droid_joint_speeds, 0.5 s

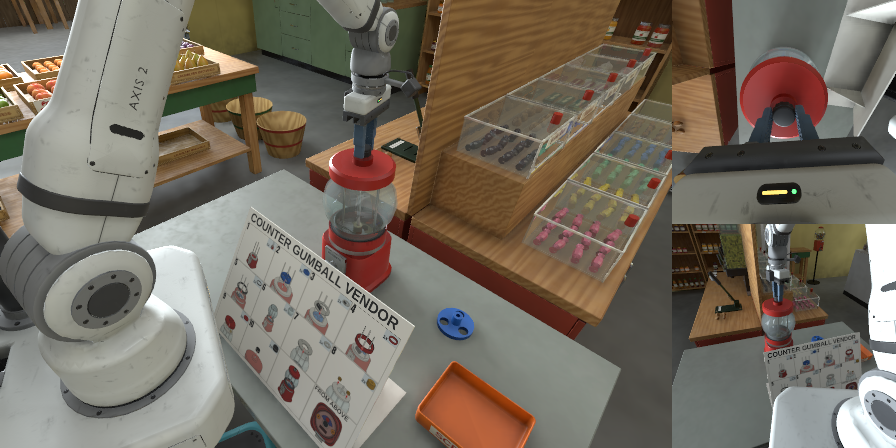R joints -27 27 98 0 56 83, 541 245 369, -1 0 -100, -83 -56 0, 32. Torso joints 599. Base. Camera 191 -361 722, 34 70 -63, 91 -42 2

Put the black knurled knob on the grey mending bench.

[0.00, 0.00, -0.01, 0.01, 0.00, -2.25, 0.99, 0.000, 0.000, 0.000, 0.000]
